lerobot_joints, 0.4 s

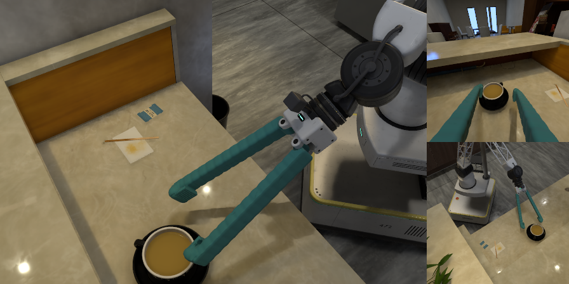R joints -59 16 115 -91 20 -61, 664 745 921, 65 44 -62, 45 -88 -16, 121. Torso joints 187. Camera 557 1057 1570, 12 -61 -78, -98 -19 0
{"j1.pos": -59.2, "j2.pos": 15.9, "j3.pos": 115.2, "j4.pos": -90.8, "j5.pos": 19.6, "j6.pos": -61.4, "grip.pos": 63, "t1.pos": 186.6}

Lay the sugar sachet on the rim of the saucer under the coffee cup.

{"j1.pos": -59.4, "j2.pos": 15.9, "j3.pos": 113.7, "j4.pos": -76.6, "j5.pos": 26.9, "j6.pos": -58.9, "grip.pos": 57, "t1.pos": 186.6}
